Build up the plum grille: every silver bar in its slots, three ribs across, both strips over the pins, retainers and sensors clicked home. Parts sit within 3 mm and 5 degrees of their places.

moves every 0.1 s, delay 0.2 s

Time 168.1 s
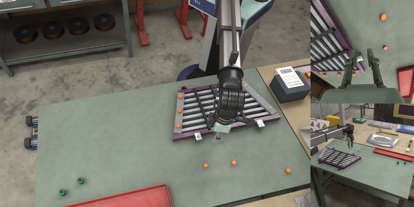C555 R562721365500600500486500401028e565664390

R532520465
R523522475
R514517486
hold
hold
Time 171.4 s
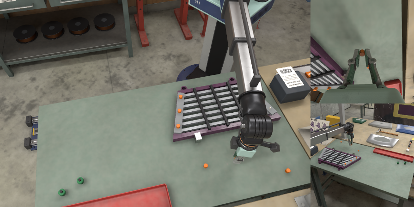C555 R578727348500600500486500401015e579670373

hold
R507496508
R515491518
R526487532
R535484543
R541486551
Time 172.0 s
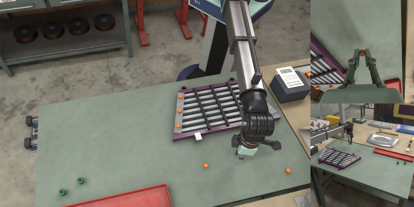C555 R579725349500600500486500401015e580667374

R544489555
R544494557
R545497557
R545499558
R545499558
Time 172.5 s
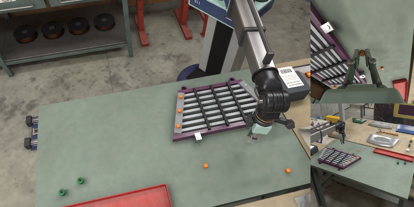C555 R594720367500600500486500401015e593663393

R546500558
R545502557
R544506555
R541510552
R534514543
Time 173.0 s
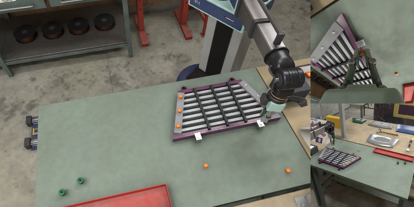C555 R613720391500600500486500401015e611663418

R525516532
R515513519
R508508510
hold
hold
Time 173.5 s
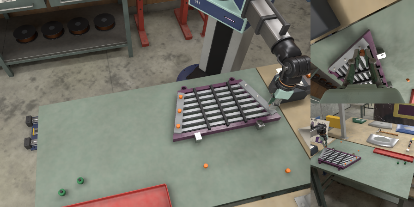C555 R624725405500600500486500401015e619667430

hold
hold
R500505500
R500510500
R500515500
R500515500
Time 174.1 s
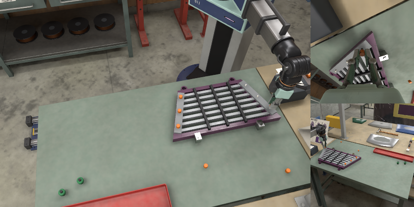C555 R625726406500600500486500401015e619668430

R500511500
hold
hold
hold
R500501500
R500499500
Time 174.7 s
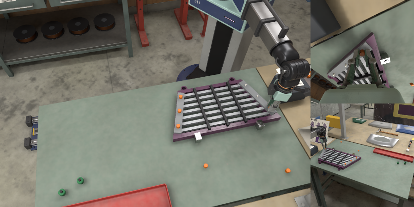C555 R625730406500600500486500401015e619671430

hold
hold
hold
hold
R500499500500500500514
R500499500500500500511
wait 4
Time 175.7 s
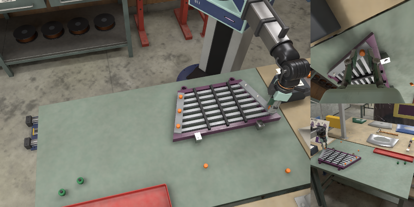C555 R625729406500600500486500401029e619671430

hold
hold
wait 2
R500490499
R500480495
R501474480
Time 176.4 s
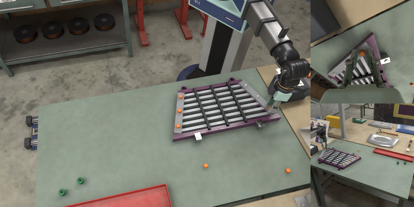C555 R625729406500600500486500401026e619671430

R502474463500500500505
R503482446
R503490435
R504495430
R504499428500500500497
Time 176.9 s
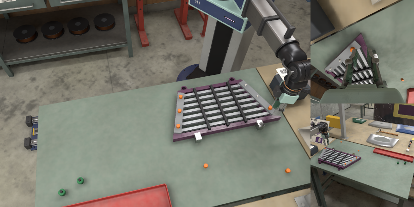C555 R625721392500600500486500401031e620664417

R504500427
R503500427
R503501427
R503503428
R504508432
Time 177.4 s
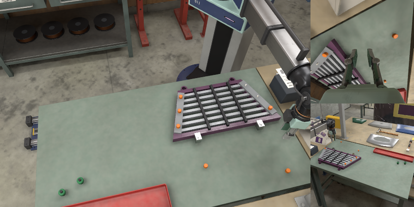C555 R626721365500600500486500401028e622664389

R503515438
R503520450
R502523464
R501518479
hold
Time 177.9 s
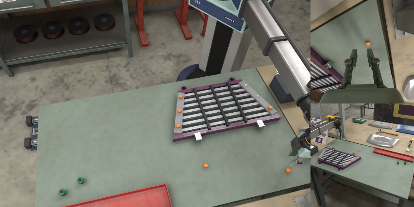C555 R627725344500600501486500401028e623667370

hold
R500501499
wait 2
R500506500
R500512500
R500519500
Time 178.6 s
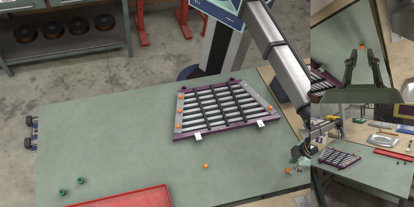C555 R628729340500600500486500401028e623671364

R500522499
R500522500
R500520500
R500514500
hold
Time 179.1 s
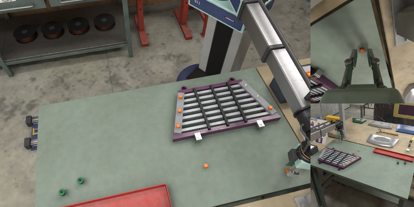C555 R628736340500600500486500401028e623678364

hold
R500501500
R500500500500500500472
hold
R500500500
hold
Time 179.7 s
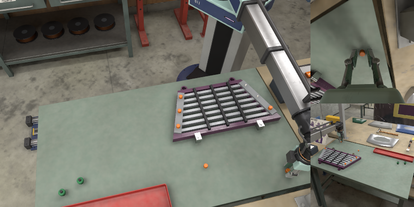C555 R628738340500600500486500401028e623679364

hold
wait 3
R500487500
R500475500
R500464500
R500463500
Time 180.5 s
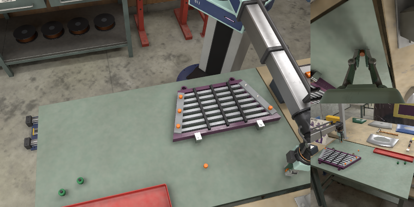C555 R628737340500600500486500401015e623677364

R500473500
hold
hold
hold
hold
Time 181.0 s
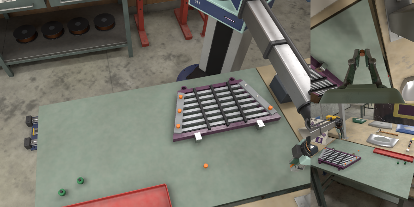C555 R628726340500600500486500401015e623669364

R498495510
R496491522
R493487539
R491485553
R490487562
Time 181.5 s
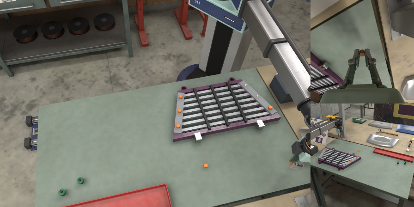C555 R627725343500600500486500401015e623667366

R489489567
R489493569
R489496570
R489498570
R489499570
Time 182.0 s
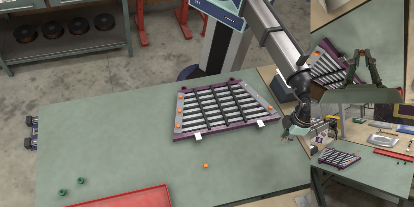C555 R623720367500600500486500401015e619663389

R489500570
R489500570
R489501570
R489502570
R489506568
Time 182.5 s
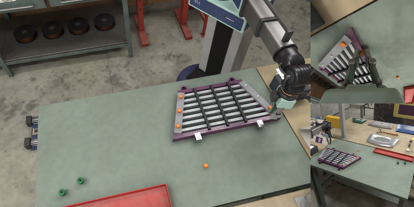C555 R619720396500600500486500401015e614663421

R490510563
R492514552
R494516539
R496513523
R498508512
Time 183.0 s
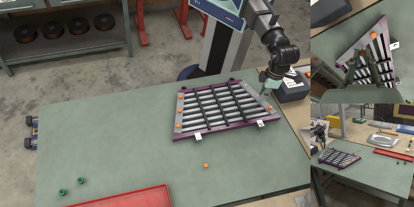C555 R615723417500600500486500401015e611665440

hold
hold
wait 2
R500505500
R500510500
R500514500
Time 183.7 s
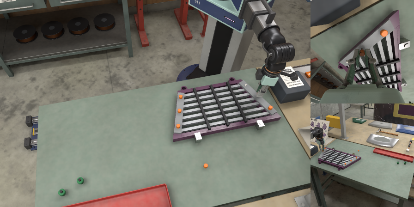C555 R615725422500600500486500401015e610668446

R500515500
R500511500
hold
hold
hold
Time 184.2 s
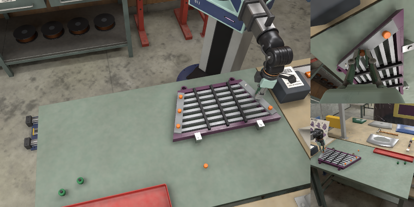C555 R615730422500600500486500401015e610671446

R500501500
R500499500
hold
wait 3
R500499500500500500514
R500499500500500500511
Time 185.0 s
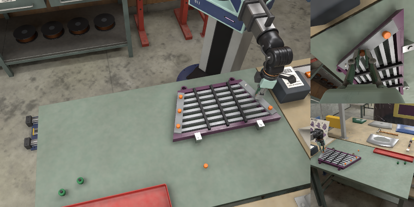C555 R615730422500600500486500401015e610671446

hold
hold
hold
hold
hold
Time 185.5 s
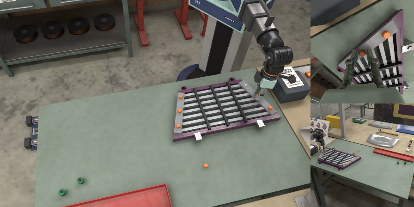C555 R615729422500600500486500401026e610671446

hold
R499490499
R497480496
R487474485
R476475471500500500505
R465482458
R458490449
R455495446
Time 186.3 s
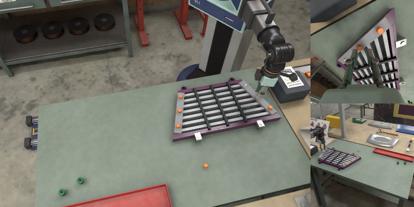C555 R611722417500600500486500401030e606664440

R453499444
R453500444
R453500444
R453500444499500500503
R453500444
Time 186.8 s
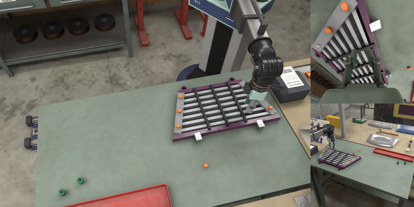C555 R595720398500600500486501401031e594663423

R453500444
R453500444500500500494
R453500444
R453500443
R453501444500500501504
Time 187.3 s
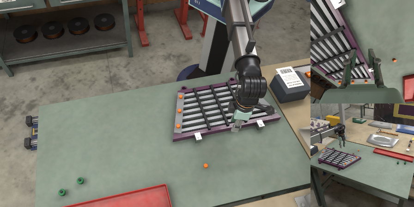C555 R578720377501600500486500401034e579663402

R454503444
R455509447
R459514451
R467520461499500500500
R477522472
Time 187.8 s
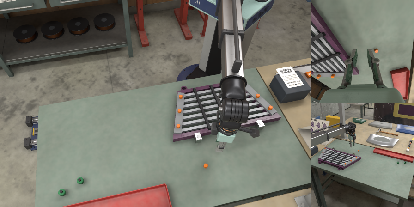C555 R560721356500600501486501401028e563664380

R487518484
hold
R497505497
hold
hold
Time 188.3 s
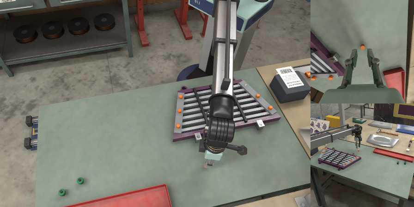C555 R551728345500600500486500401028e555670370

hold
R500506500
R500513500
R500519500
R500522500
R500522500
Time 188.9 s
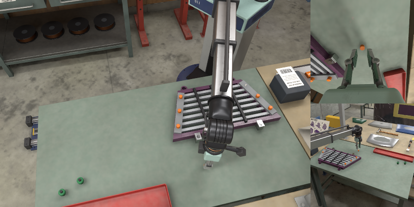C555 R550731345500600500486500401028e555673370

R500520500
R500514500
hold
hold
hold
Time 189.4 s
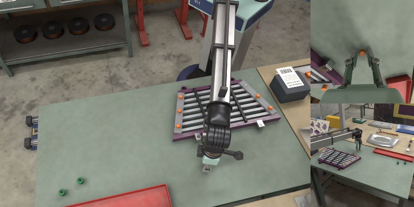C555 R550738345500600500486500401028e555679370

R500500500500500500472
hold
hold
hold
hold
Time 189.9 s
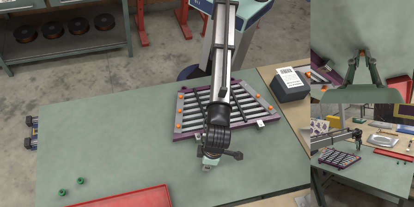C555 R550738345500600500486500401015e555679370

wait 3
R500488500
R500475500
R500464500
R500463500
R500473500
hold
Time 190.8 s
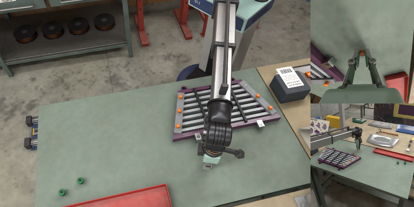C555 R550733345500600500486500401015e555674370

hold
hold
hold
R505495509
R511491520
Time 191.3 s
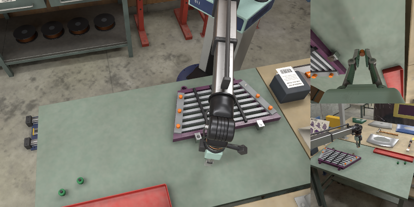C555 R550726345500600500486500401015e555668370

R520487535
R528485548
R533487556
R536489560
R536493562
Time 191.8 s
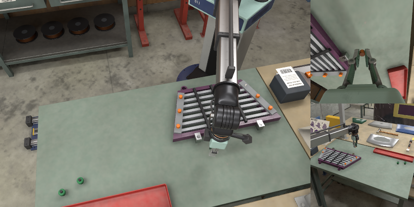C555 R556722355500600500486500401015e559666378

R536496563
R536498563
R537499563
R536500563
R537500563
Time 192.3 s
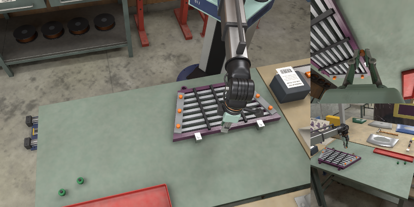C555 R572720381500600499486499401015e574663406

R536500563
R537500563
R536500563
R537500563
R536501563
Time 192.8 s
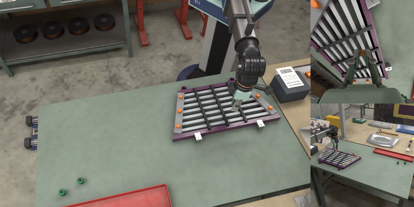C555 R584720402500600499486499401015e584663425

R536502563
R535505561
R533509557
R527514547
R520517535
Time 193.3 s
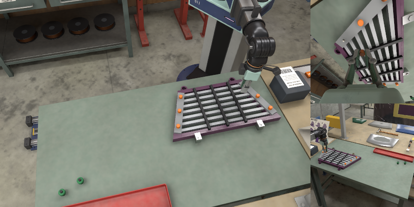C555 R598721426500600499486499401015e595663449

R512513521
R507508511
hold
R501501501
hold
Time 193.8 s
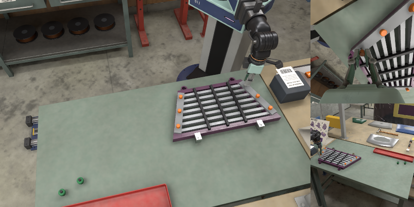C555 R605725437500600500486500401015e601667462

hold
R500505500
R500510501
R500515501
R500515500
R500512500
hold
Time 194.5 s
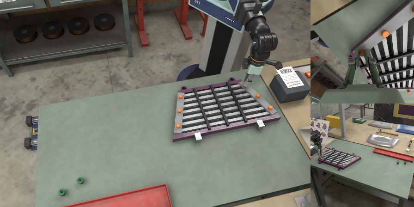C555 R605728438500600500486500401015e601669462

hold
hold
R500501500
R500499500
hold
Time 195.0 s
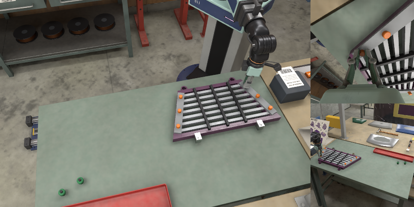C555 R605730437500600499486499401015e601671462

hold
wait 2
R500499500500500500514
R500499500500500500511
hold
hold
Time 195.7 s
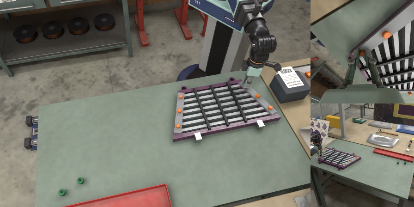C555 R605730437500600500486500401021e601671462

hold
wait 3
R500492500
R500483500
R500470500
R500463501
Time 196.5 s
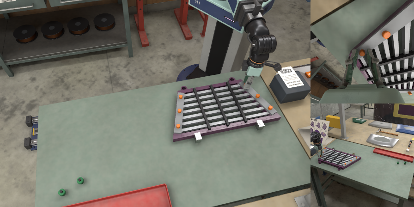C555 R605729437500600500486500401026e601670462

R500463500
R500469501
R500480500
hold
R500496500
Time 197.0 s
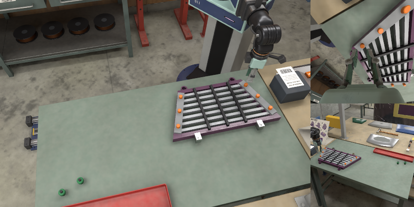C555 R605717437500600500486500401026e601661462

hold
hold
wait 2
B503498499
B509495499
B516490498
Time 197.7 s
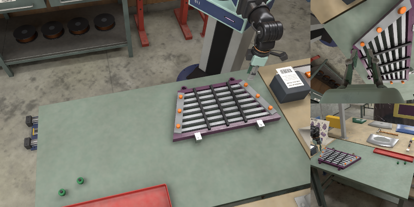C555 R605714437500600500486500401026e601658462

B523485497
B530481496
B536477495
B542473495
B547471494
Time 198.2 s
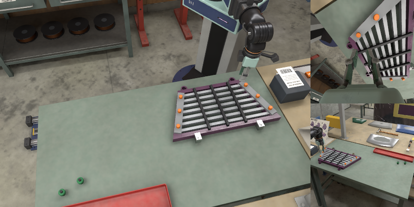C555 R591714434500600500485500401026e585658459

B551468494
B555466493
B559464493
B562462492
B564462492
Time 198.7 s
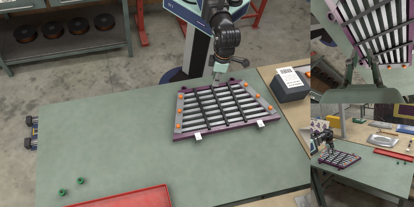C555 R563714429500600500483500401026e560658454

B565462492
B566461492
B566462492
B565464492
B562465492
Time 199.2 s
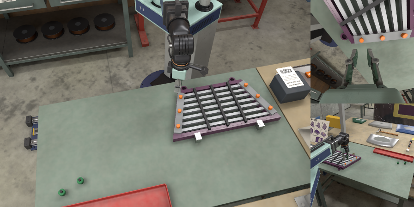C555 R522714420500600500480500402026e520658445

B560466492
B557469493
B553472493
B548474494
B543477495
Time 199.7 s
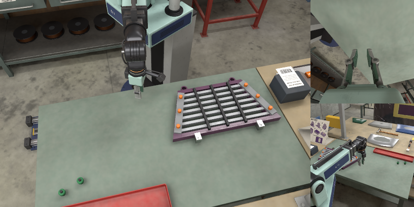C555 R483714412500600500477500403026e481658438

B537481496
B531485496
B524488497
B517491498
B509495499
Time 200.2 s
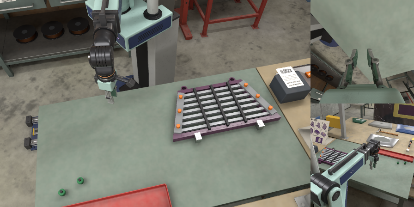C555 R457714407500600500476500403026e456658432

hold
hold
hold
hold
hold
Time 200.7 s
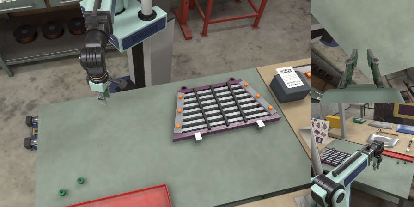C555 R452714406500600500475500403026e451658431

R497501488500504500510
R494502475500508500500
R489504456500514500500
R486506442500519500500
R483506433500522500500
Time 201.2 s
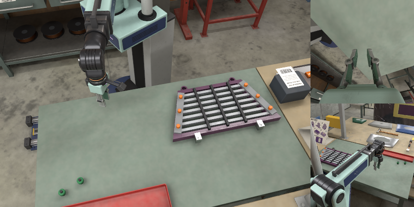C555 R451714402500600500471500404032e450659429

R482507428500524500500
R481507427500525500500
R481507427500525500500
R481507427500525500500
R481506427500524500500
